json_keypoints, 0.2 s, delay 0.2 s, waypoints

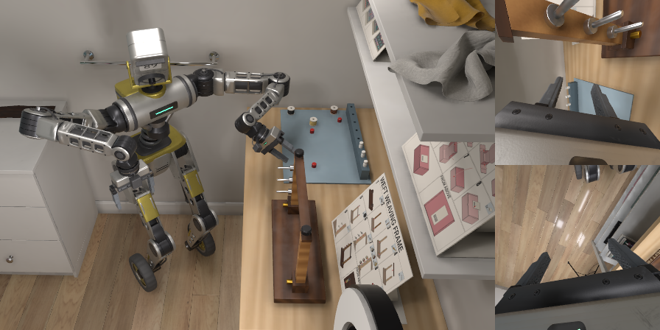R 376 -275 272, 0 0 -100, 0 100 0, 110. L 492 296 218, 66 49 -57, -52 -24 -82, 54. Base. Camera 1466 -664 1437, -58 45 -68, 62 79 0
{"right": {"points": [375.6, -275.4, 392.3, 375.7, -340.4, 272.3, 375.8, -210.4, 272.3]}, "left": {"points": [412.7, 236.8, 286.1, 472.6, 286.9, 187.7, 511.6, 304.5, 248.5]}, "base": [0.0, 0.0, 0.000]}

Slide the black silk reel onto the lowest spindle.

{"right": {"points": [375.6, -275.2, 392.4, 375.6, -340.3, 272.5, 375.8, -210.3, 272.4]}, "left": {"points": [417.6, 278.8, 275.7, 470.2, 324.6, 171.2, 500.6, 360.6, 228.7]}, "base": [0.5, 0.0, 0.000]}
